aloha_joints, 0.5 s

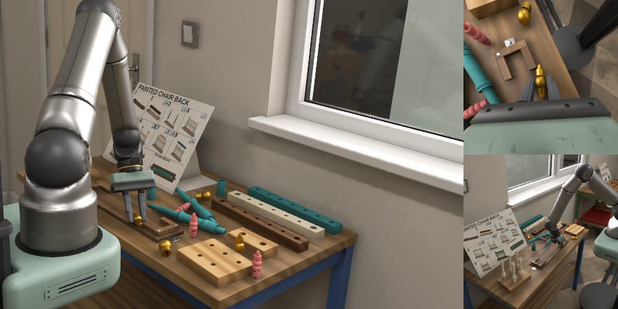R joints -44 45 -6 114 -15 48 161, 359 187 29, -16 -47 -87, -95 32 0, 23. Torso joints 493. Base. Camera -441 -921 657, 68 66 -31, 71 -70 7
[-0.768, 0.785, -0.098, 1.993, -0.264, 0.831, 2.807, 0.21, 0.493, 0.000, 0.000, 0.000]

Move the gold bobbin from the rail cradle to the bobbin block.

[-0.782, 0.682, -0.149, 2.061, -0.222, 0.806, 2.714, 0.00, 0.493, 0.000, 0.000, 0.000]
